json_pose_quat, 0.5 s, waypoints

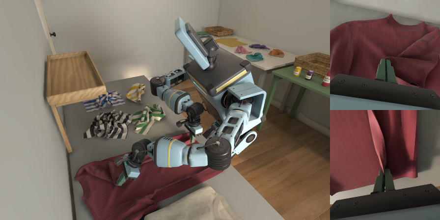R 267 148 831, 0 0 -100, 15 -99 0, 4. L 698 314 841, 56 3 -83, 6 -100 1, 2. Base. Camera 673 908 1611, -25 -79 -56, -95 30 0
{"right": {"position": [0.267, 0.148, 0.831], "rotation": [0.001, -0.997, -0.074, 0.000], "gripper": 0.004}, "left": {"position": [0.698, 0.314, 0.841], "rotation": [0.006, -0.956, -0.031, -0.292], "gripper": 0.002}, "base": [0.000, 0.000, 0.000]}

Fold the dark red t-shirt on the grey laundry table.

{"right": {"position": [0.266, 0.149, 0.830], "rotation": [0.005, -0.997, -0.074, 0.004], "gripper": 0.022}, "left": {"position": [0.698, 0.319, 0.838], "gripper": 0.025}}
